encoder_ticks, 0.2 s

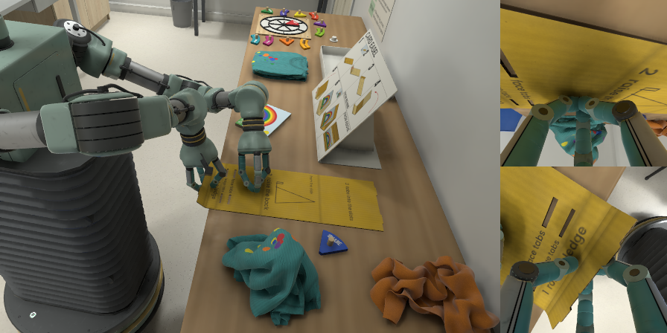R joints 108 7 -117 103 -108 73 70, 474 15 13, 19 1 -98, -98 -5 -19, 12, tips 0 -16 144, 9 10 144, -10 9 144. L joints 56 19 -39 83 -143 101 58, 606 36 14, 20 -60 -78, 71 63 -30, 0, tips 0 0 143, 2 -9 146, -7 -5 148. Torso joints 218. Base. Camera 654 -645 693, -8 74 -67, 98 16 7
3282,2131,713,3220,815,2881,2849,12,0,-16,144,9,10,144,-10,9,144,2683,2262,1609,2993,422,3199,2711,0,0,0,143,2,-9,146,-7,-5,148,218,0,0,2048

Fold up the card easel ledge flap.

3247,2120,730,3064,989,2963,2610,0,0,-12,143,6,4,141,-6,4,141,2673,2258,1601,2979,415,3193,2707,34,0,-17,130,-26,15,120,24,15,120,218,0,0,2048
